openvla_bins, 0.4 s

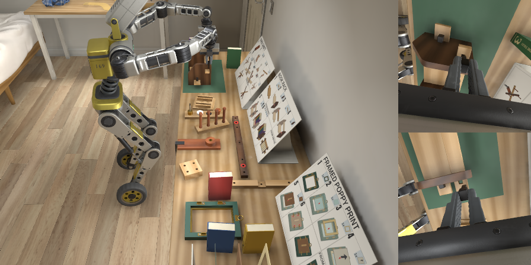R 58 -427 1878, 0 58 82, 100 0 1, 13. L 48 -580 2060, 0 80 60, 100 0 1, 13. Base. Camera 1068, 0 -76 -65

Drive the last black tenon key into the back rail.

126 128 132 128 128 128 0 128 133 128 127 128 128 0 128 128 128
